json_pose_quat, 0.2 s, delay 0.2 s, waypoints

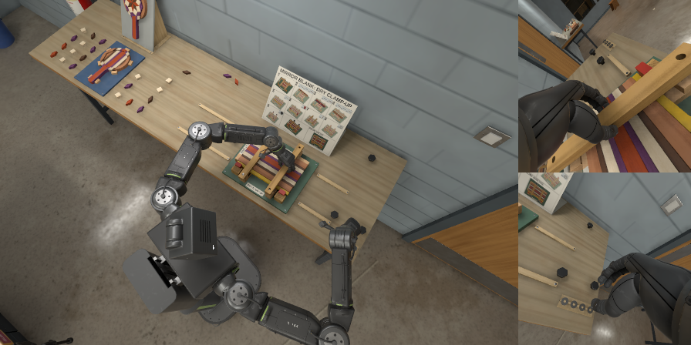R 523 -290 231, -1 0 -100, 100 0 -1, 27, tips 12 20 104, 20 59 105, 5 59 105, -8 34 56, -18 33 50. L 576 86 103, 0 1 -100, -25 97 1, 25, tips 13 -21 104, 20 -59 105, 5 -59 105, -9 -36 47, -18 -35 43. Base. Camera 119 -260 1355, 26 30 -92, 75 -66 0
{"right": {"position": [0.523, -0.290, 0.231], "rotation": [0.003, -0.707, -0.707, 0.002], "gripper": 0.027, "thumb": [0.012, 0.020, 0.104], "index": [0.020, 0.059, 0.105], "middle": [0.005, 0.059, 0.105], "ring": [-0.008, 0.034, 0.056], "little": [-0.018, 0.033, 0.050]}, "left": {"position": [0.576, 0.086, 0.103], "rotation": [0.001, 0.126, -0.992, -0.004], "gripper": 0.025, "thumb": [0.013, -0.021, 0.104], "index": [0.020, -0.059, 0.105], "middle": [0.005, -0.059, 0.105], "ring": [-0.009, -0.036, 0.047], "little": [-0.018, -0.035, 0.043]}, "base": [0.000, 0.000, 0.000]}

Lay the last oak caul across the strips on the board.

{"right": {"position": [0.523, -0.291, 0.231], "gripper": 0.026, "thumb": [0.013, 0.020, 0.104]}, "left": {"position": [0.575, 0.086, 0.089], "rotation": [0.000, 0.124, -0.992, -0.004], "gripper": 0.011, "thumb": [0.015, -0.041, 0.098], "index": [0.019, -0.048, 0.102], "middle": [0.005, -0.050, 0.102], "little": [-0.018, -0.034, 0.044]}, "base": [0.000, 0.001, 0.000]}
